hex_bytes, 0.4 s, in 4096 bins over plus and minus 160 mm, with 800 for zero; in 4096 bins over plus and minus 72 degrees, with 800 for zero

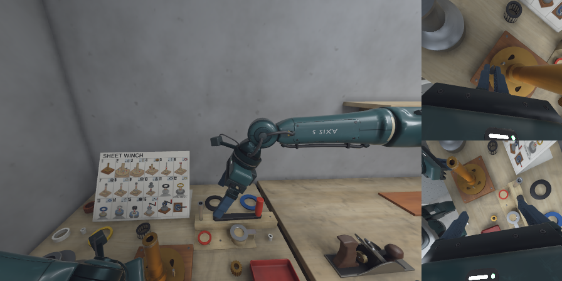R 28 277 321, -43 90 6, 15 0 99, 110. L -215 446 211, -22 87 45, 90 0 43, 11. Base. Head -18 19. Camera 542, 0 33 94, 100 0 0

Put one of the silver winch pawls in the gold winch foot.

80080080080080080000076093F863866803756FF8800800800800800
